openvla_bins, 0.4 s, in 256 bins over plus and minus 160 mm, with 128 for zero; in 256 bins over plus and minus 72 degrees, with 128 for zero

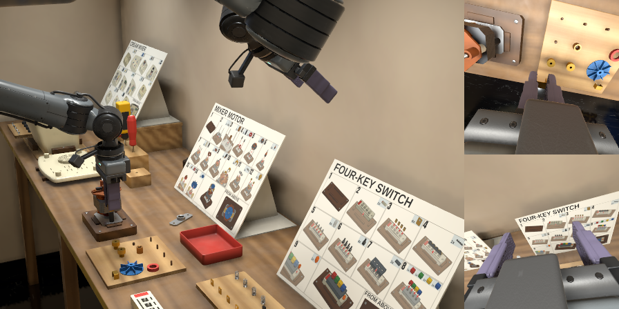R 154 -130 1190, 66 51 56, 42 37 -83, 94. L -296 120 1557, -1 94 35, 46 32 -83, 16. Base. Camera 720, 0 -95 -31

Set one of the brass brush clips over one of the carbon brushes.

128 128 128 128 128 128 255 121 72 177 131 126 129 21 128 128 128
